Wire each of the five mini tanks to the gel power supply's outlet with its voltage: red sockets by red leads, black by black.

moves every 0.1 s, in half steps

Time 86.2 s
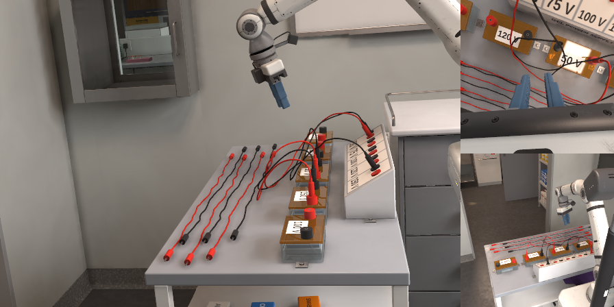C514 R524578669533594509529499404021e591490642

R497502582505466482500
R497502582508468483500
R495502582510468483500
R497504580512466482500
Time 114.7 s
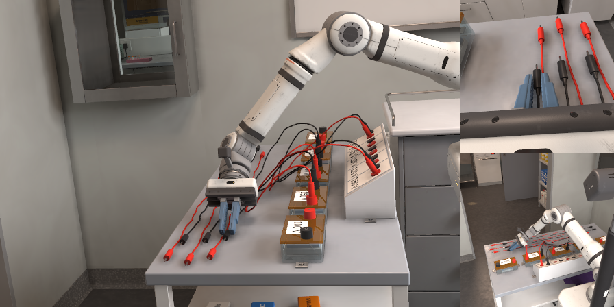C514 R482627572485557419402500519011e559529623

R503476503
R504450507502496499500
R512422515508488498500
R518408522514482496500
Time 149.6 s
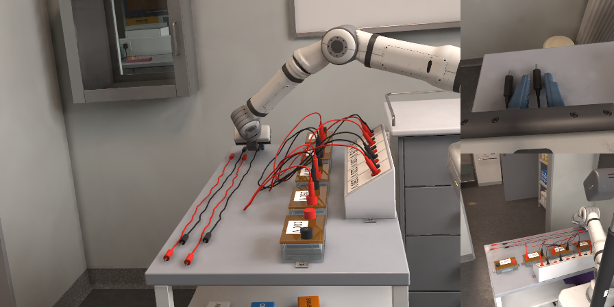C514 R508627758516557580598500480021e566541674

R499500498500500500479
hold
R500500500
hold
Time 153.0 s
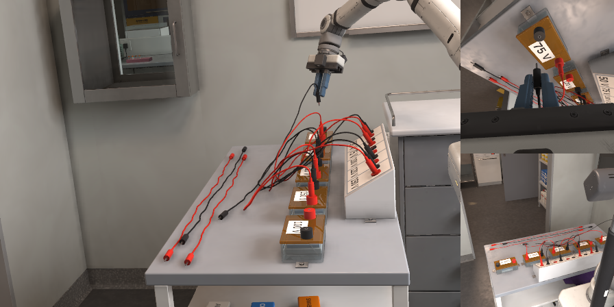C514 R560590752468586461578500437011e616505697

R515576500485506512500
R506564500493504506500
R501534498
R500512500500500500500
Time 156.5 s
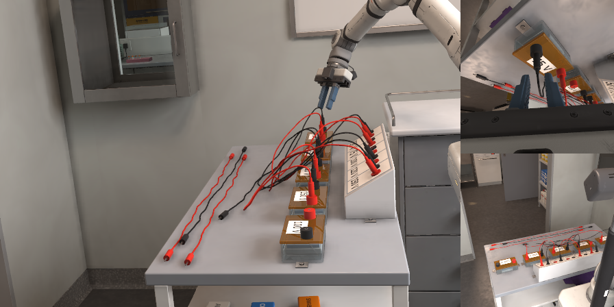C514 R563599754462583460572500431021e619506699

R482418472512532484500
R476434465512532482500
R472444458512532482500
R468456453510534483500
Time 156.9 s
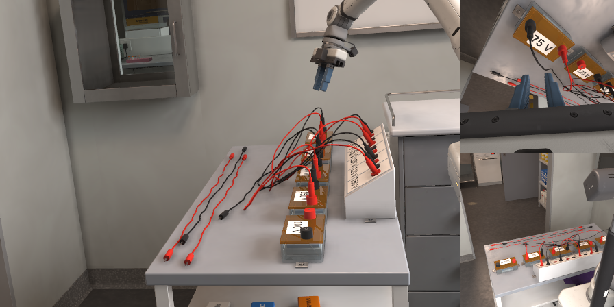C514 R559583748464590476555499416021e620492684

R467466449508534483500
R466476443508532483500
R465484439507532481500
R462490436505534480500
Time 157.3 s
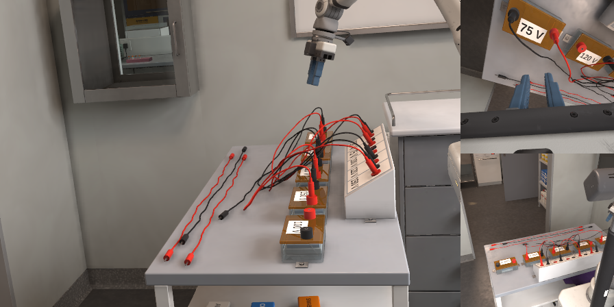C514 R551576735473596492531500405021e619484671

R461496434503534481500
R461502432503532481500
R460504428501532481500
R459504426501534479500
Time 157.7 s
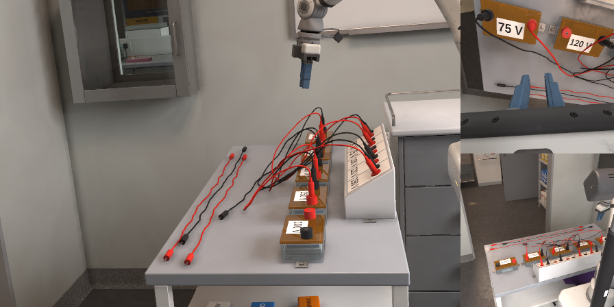C514 R544576722485599499510500401021e614482662

R460506428499534480500
R460506428497534480500
R461504426497534480500
R461504424495534481500
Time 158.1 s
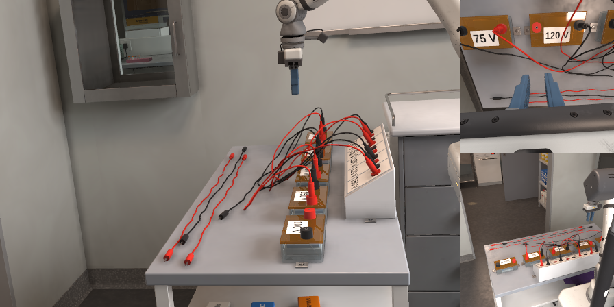C514 R535577705502600500483501401021e607484657

R459504424495532481500
R459504424493532481500
R459504424491534482500
R460502422491534484500
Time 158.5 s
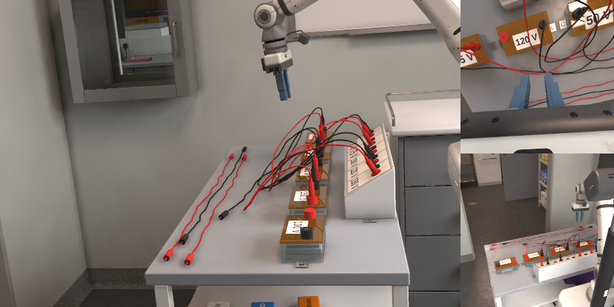C514 R527578689515599494460501408021e597488654

R458502422489534484500
R458502420488532485500
R458504422487532483500
R458504422488532485500
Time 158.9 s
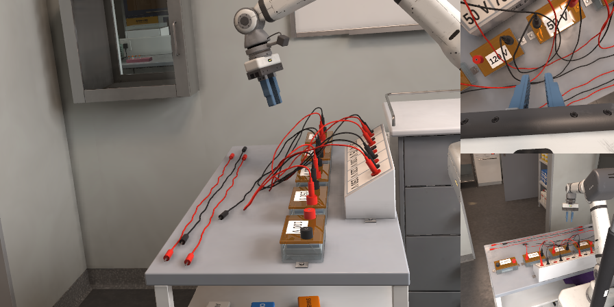C514 R518578673524595483440501420021e588495652

R456502421486534485500
R456502421484534488500
R456502421484534488500
R456502421484532488500
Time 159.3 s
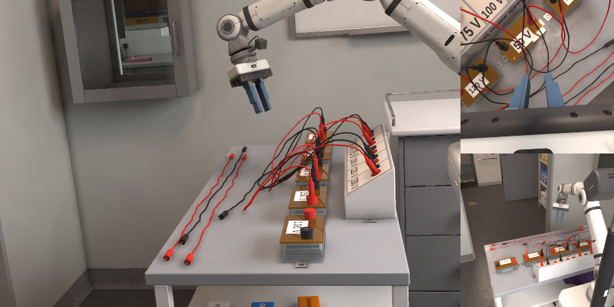C514 R509579656528590467422501437021e579502649

R456502421483532490500
R454508423481534491500
R457512425481534491500
R457516427481534493500
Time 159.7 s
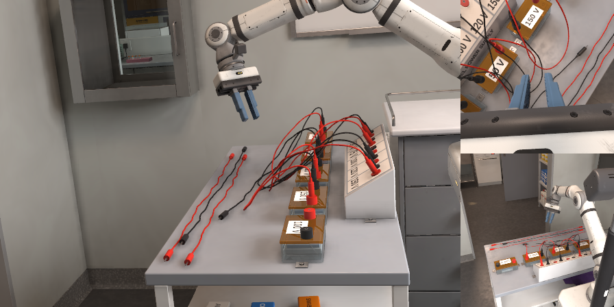C514 R501580642525584453411501455021e573508647

R456522431480534495500
R459530434480534495500
R460538438481532497500
R464546444481532497500
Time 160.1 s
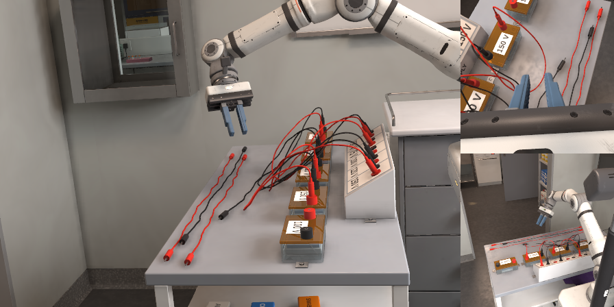C514 R491586625515575435402502480021e570513645

R465554449479534499500
R466562453480534501500
R466572453480534501500
R469582457482532501500
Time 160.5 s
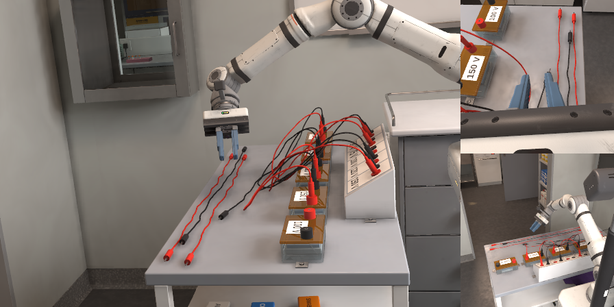C514 R485599615498564423400501504021e566517644

R474588464484528502500
R482580478488518503500
R491564490495510504500
R497536497
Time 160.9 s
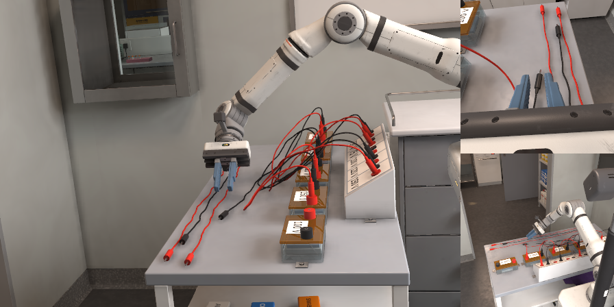C514 R480616609486557419402501518021e562525644

hold
hold
hold
hold
hold
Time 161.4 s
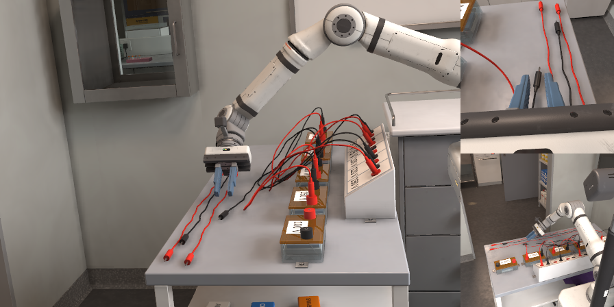C514 R480617609485557419402500518021e562526644

R499508490499512498500
R499520480499524498500
R499532473500528500500
R498538478500526500500
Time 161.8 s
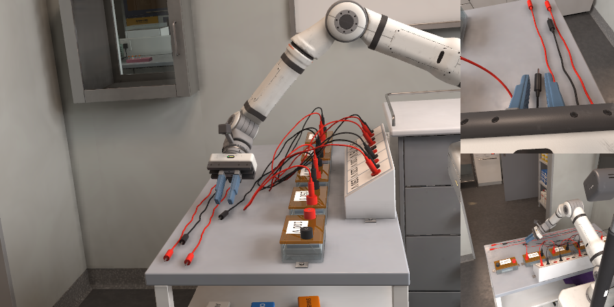C514 R480622605474557422406501533021e562524641

R499536488500516500500
R501528496
R499516498
R500506500
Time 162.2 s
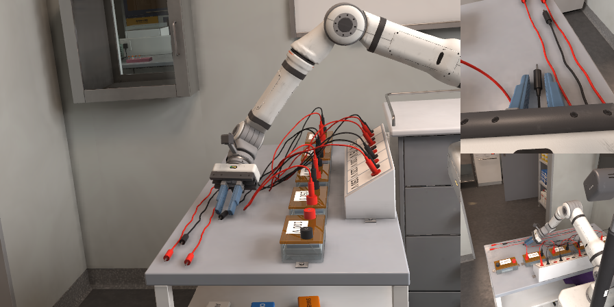C514 R480627604470557424407501538021e561525640

hold
R502498499500500500478
hold
R500500500
hold
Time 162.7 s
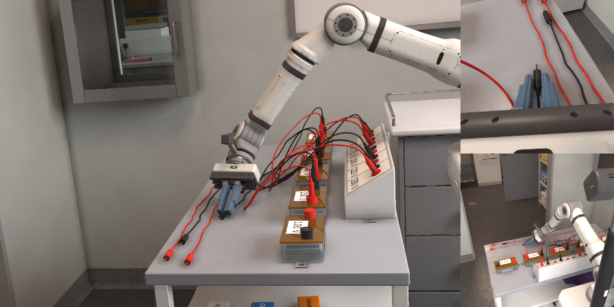C514 R480627604470557424407501538012e561525640

hold
hold
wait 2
R503478503
R506452507502498499500
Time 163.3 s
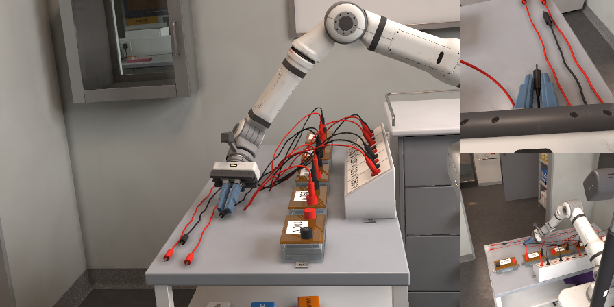C514 R480624604470557424407501537011e562524640

R514422515506490498500
R522408521511482495500
R530404527514476492500
R535406530517472493500
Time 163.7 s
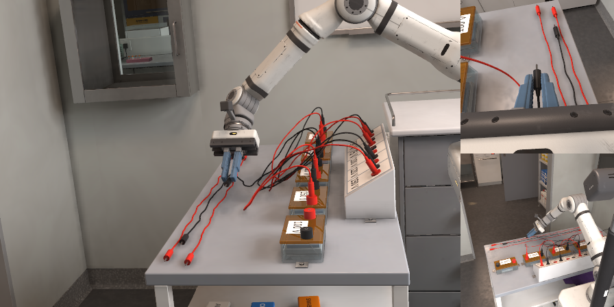C514 R484608608480563425404502527011e568513641

R541414535519468493500
R546422541521468494500
R551434548519468495500
R554442554520468497500
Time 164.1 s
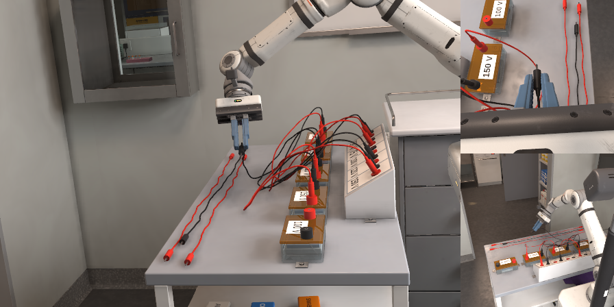C514 R495590618500575434400503503011e575504642

R560454560520468497500
R563460564520466499500
R566464569521466501500
R568468575521468501500
